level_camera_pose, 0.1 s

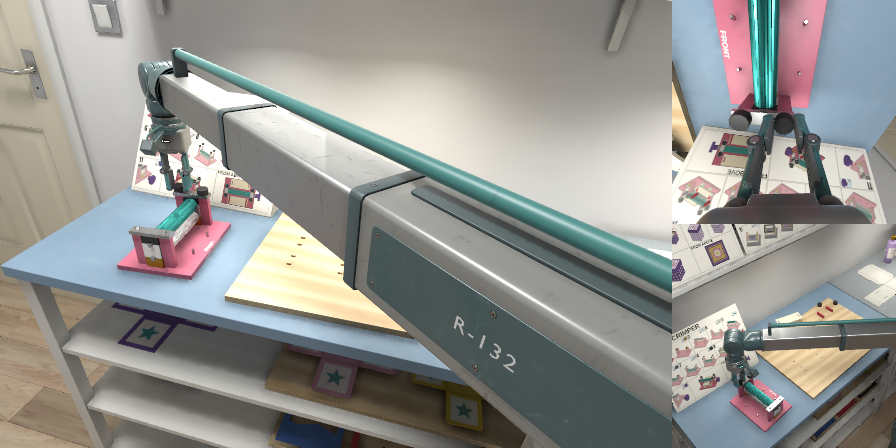R -340 413 832, 0 100 0, -100 0 6, 25. Base. Camera 529, 3 52 85, 100 -5 0
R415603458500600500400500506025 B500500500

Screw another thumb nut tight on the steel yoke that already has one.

R415603458500600500416500553014
